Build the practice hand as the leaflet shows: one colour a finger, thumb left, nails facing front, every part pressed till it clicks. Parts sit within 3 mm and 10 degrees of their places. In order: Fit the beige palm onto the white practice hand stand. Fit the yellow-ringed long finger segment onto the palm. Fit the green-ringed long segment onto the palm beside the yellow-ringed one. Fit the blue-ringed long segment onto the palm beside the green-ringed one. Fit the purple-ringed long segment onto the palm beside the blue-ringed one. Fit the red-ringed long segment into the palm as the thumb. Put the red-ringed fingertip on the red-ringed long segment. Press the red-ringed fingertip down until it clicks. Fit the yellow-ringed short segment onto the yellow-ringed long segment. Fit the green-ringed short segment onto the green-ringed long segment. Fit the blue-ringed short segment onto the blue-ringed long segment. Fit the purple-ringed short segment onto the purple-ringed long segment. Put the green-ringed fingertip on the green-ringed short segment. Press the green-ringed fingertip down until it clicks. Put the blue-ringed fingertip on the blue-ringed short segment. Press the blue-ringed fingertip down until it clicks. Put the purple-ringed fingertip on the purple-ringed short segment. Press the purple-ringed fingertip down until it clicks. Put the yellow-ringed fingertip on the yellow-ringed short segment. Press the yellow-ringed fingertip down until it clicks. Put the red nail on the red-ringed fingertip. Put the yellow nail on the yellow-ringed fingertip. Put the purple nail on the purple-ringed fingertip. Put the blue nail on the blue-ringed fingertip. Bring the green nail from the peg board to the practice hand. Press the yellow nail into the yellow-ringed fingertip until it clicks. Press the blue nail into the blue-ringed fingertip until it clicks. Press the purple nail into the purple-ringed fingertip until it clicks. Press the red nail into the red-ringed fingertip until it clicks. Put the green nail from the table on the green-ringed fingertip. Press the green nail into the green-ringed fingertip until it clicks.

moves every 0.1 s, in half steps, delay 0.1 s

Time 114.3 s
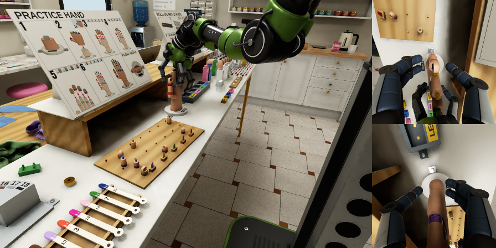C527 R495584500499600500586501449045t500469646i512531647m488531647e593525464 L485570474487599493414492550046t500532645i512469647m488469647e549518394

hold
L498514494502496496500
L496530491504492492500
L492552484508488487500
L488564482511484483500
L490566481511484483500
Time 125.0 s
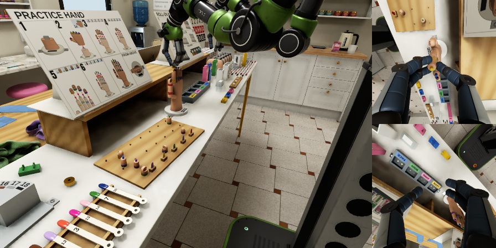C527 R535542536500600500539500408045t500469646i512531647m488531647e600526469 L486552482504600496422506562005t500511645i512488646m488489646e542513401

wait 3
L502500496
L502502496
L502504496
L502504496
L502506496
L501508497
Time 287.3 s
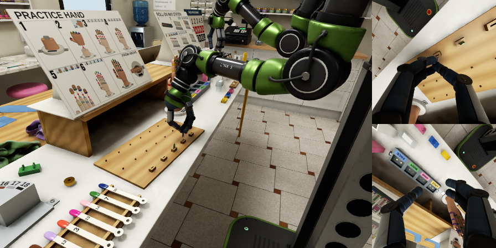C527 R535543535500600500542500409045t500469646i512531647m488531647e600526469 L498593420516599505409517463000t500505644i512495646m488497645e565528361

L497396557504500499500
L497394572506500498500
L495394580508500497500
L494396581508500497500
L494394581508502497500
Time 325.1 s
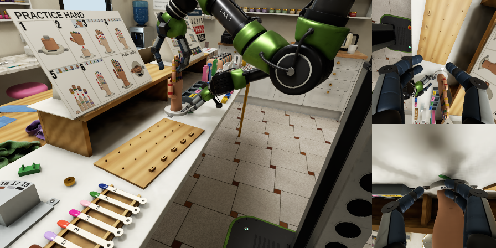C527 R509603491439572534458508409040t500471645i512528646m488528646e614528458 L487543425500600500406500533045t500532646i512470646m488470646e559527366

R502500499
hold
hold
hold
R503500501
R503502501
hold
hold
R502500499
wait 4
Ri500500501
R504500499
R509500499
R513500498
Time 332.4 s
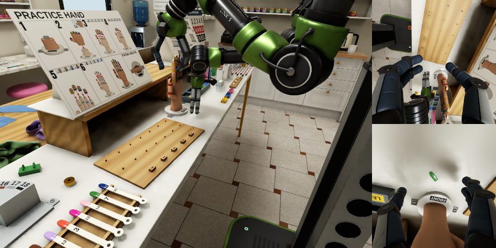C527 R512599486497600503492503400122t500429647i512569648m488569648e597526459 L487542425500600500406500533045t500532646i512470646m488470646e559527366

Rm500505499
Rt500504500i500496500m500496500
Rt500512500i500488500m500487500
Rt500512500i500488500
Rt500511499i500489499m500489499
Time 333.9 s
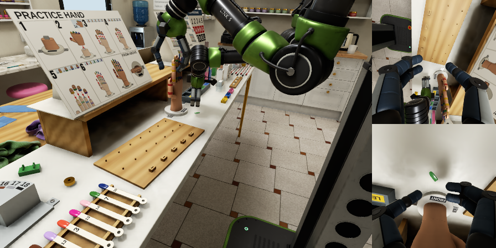C527 R512599486497600503492503400036t500473630i512526631m488526631e597526459 L487542425500600500406500533045t500532646i512470646m488470646e559527366

Ri500495500m500495500
Rt500505500i500495500m500496500
Rt500502499i500498499m500499499
Rt500506497i500496498m500495498
Rt500502499i500498499m500499499
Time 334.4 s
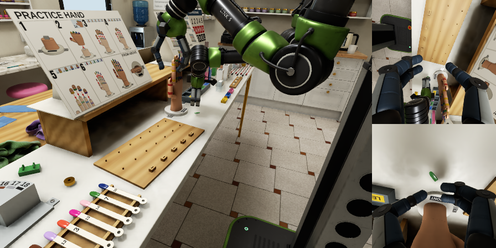C527 R512599486497600503492503400021t500480628i512519630m488518630e597526459 L487542425500600500406500533045t500532646i512470646m488470646e559527366

Rt500505498i500496499m500496499
Rt500498502i500501501m500501501
Rt500502500i500498500m500498500
Rt500498502i500501501m500502501
Rm500501501
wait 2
R502514499
R504528499498498501500
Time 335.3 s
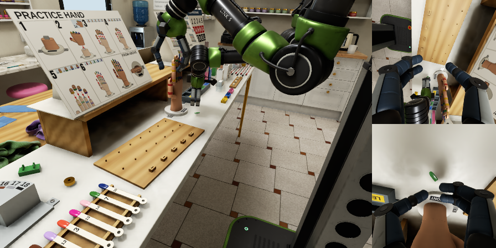C527 R512599486497600503492503400019t500481629i512517630m488518630e597526459 L487542425500600500406500533045t500532646i512470646m488470646e559527366

R504536499
R504532499500498500500
R504528499500498500500
R503524498
R502522499
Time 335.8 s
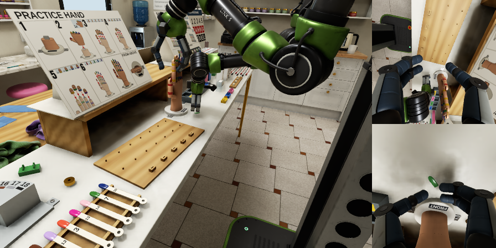C527 R512606486497600502494502400019t500481629i512517630m488518630e596526459 L487542425500600500406500533045t500532646i512470646m488470646e559527366

R502520499
R502514499
hold
hold
hold
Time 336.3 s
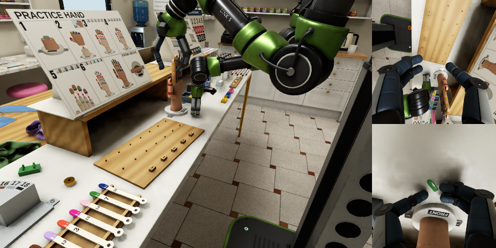C527 R512610486497600502494502400019t500481629i512517630m488518630e595526459 L487542425500600500406500533045t500532646i512470646m488470646e559527366

hold
hold
R503500501
hold
hold
R500500500
hold
hold
R502500499
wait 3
R502500499
hold
R502500499
hold
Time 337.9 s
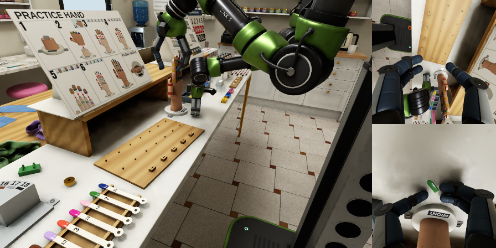C527 R512610486497600502494502400019t500481629i512517630m488518630e594526459 L487542425500600500406500533045t500532646i512470646m488470646e559527366

hold
R502500499
hold
hold
R502502499
hold
hold
R502502499
R502504499
hold
Rt500499501
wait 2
Rt500504501i500496500m500495500
hold
Ri500495500m500495500
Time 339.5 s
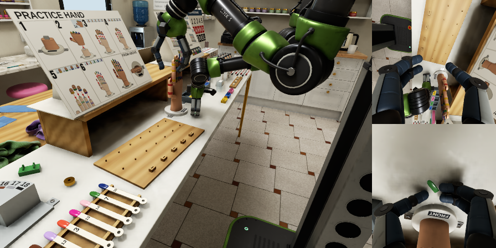C527 R512610486497600503494502400016t500483629i512516630m488515631e594526460 L487542425500600500406500533045t500532646i512470646m488470646e559527366

Rt500504500i500495500m500495500
Rt500504500i500495500m500495500
Rt500504501i500495500m500495500
Rt500504501i500496500m500495500
Rt500504501i500496500m500495500
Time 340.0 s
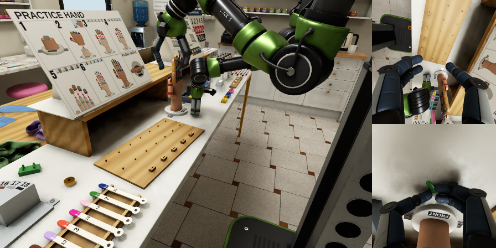C527 R512610486497600503494502400001t500490629i512508630m488507631e594526460 L487542425500600500406500533045t500532646i512470646m488470646e559527366

Rt500504501i500496500
Rt500504501i500501500
Rt500501499i500498499m500499499
Rt500502498i500497498m500499499
R503504498
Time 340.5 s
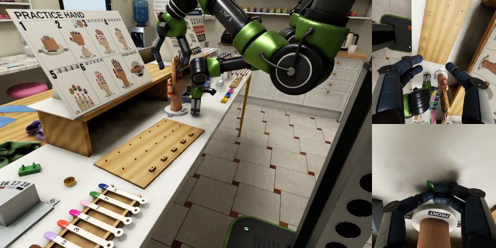C527 R512610486497600502494502400000t500492629i512509631m488504630e594526460 L487542425500600500406500533045t500532646i512470646m488470646e559527366

Rt500503498i500495498m500498499
hold
Rt500503499
hold
hold
R502504499
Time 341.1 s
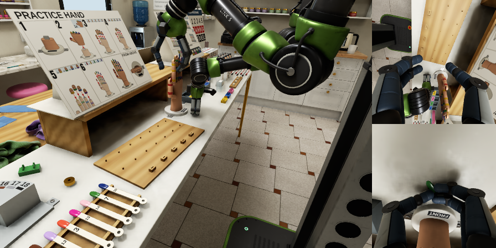C527 R512610486497600502494502400000t500491629i512508631m488503629e594526460 L487542425500600500406500533045t500532646i512470646m488470646e559527366

hold
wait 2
R502494499
R503488501
R503480501
R503478501
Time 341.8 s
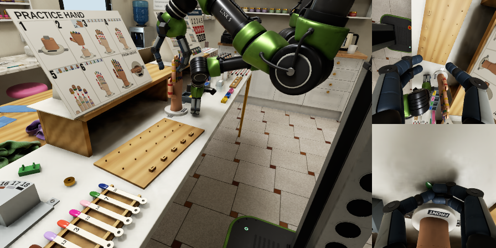C527 R512609486497600502494502400000t500493628i512505630m488503629e594526459 L487543425500600500406500533045t500532646i512470646m488470646e559527366

R503476498t500502499
R503478498i500499500
R502484499
hold
Rt500502499
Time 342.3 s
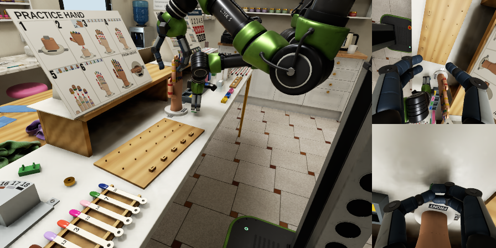C527 R512605486497600502494502400000t500493628i512504629m488503630e596526459 L487542425500600500406500533045t500532646i512470646m488470646e559527366

hold
R502498499
hold
Rt500501500
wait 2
Rt500499500i500501501m500501501
Rt500494500i500507501m500507501
Rt500489501i500513501m500514501
Rt500488500i500513500m500514500
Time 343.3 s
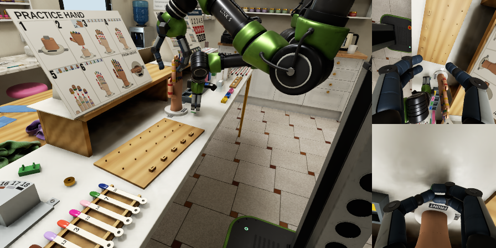C527 R512605486497600502494502400000t500490629i512508630m488507630e596526459 L487542425500600500406500533045t500532646i512470646m488470646e559527366

Rt500492500i500509500m500510500
Rt500496500
hold
hold
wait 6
R501506502499502496500t500501500i500499500m500499500
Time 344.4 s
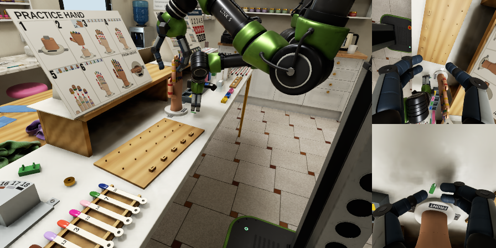C527 R512605486497600502494502400022t500480629i512519631m488519631e596526459 L487542425500600500406500533045t500532646i512470646m488470646e559527366

R501512502501502490500t500503499i500497499m500497499
R502518503501502490500t500501500i500499500m500499500
R501518502501502490500
R501518502
R503516501
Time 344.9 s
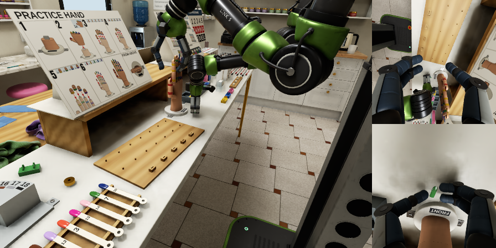C527 R512609486503600502492503400019t500481629i512518630m488518630e591525460 L487542425500600500406500533045t500532646i512470646m488470646e559527366

R503510501
hold
R502500499
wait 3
R502500499
hold
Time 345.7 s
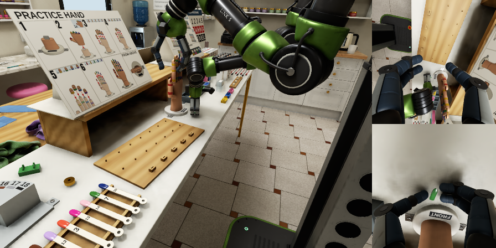C527 R512610486504600502492503400019t500481629i512518630m488518630e590525460 L487542425500600500406500533045t500532646i512470646m488470646e559527366

hold
hold
R502500499
hold
hold
R502502499
hold
Rt500499501
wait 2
Rt500504500i500495500m500495500
hold
R502504499t500504500i500495500
Rt500504500i500495500m500495500
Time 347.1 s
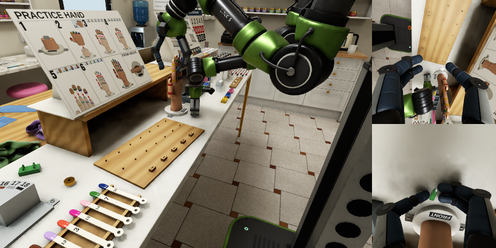C527 R512610486503600503492503400011t500485629i512513630m488513630e590525460 L487542425500600500406500533045t500532646i512470646m488470646e559527366

R503502501t500504501i500495500
Rt500504501i500495500m500496501
Rt500504501i500495500m500496501
Rt500504501i500495500m500495500
Rt500504501m500495500
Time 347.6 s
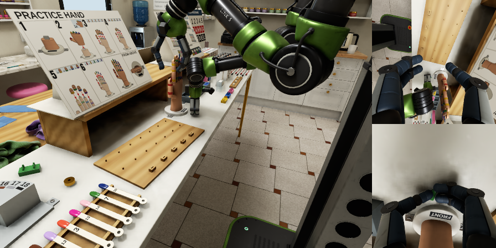C527 R512610487503600503492503400000t500490629i512507631m488508631e590525460 L487542425500600500406500533045t500532646i512470646m488470646e559527366

R503504498t500499500i500499500m500499500
Rt500501499i500499499m500499499
R503504498t500502498m500498498
R503502498t500503499i500499499
Rm500498499
